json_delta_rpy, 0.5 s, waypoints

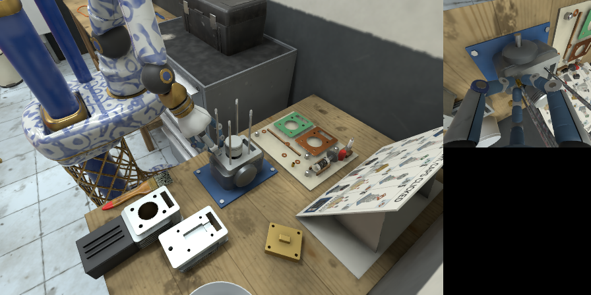R 157 -419 117, 34 -32 -88, 66 -59 47, 15, tips 0 -12 144, 15 8 146, -15 8 146. Base. Camera -74 -826 622, 36 58 -73, 82 -56 -4

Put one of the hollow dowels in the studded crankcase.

{"arm": {"position": {"x": -12.1, "y": 11.2, "z": 23.9}, "rotation": {"roll": 1.2, "pitch": 1.5, "yaw": 0.0}, "grip": 0.17, "thumb": {"thumb_x": 0.0, "thumb_y": -10.6, "thumb_z": 4.2}, "index": {"index_x": -0.4, "index_y": -0.3, "index_z": 0.2}, "middle": {"middle_x": -0.2, "middle_y": 0.5, "middle_z": 0.1}}, "base": {"forward": -0.1, "left": 0.0, "turn_left": 0.0}}
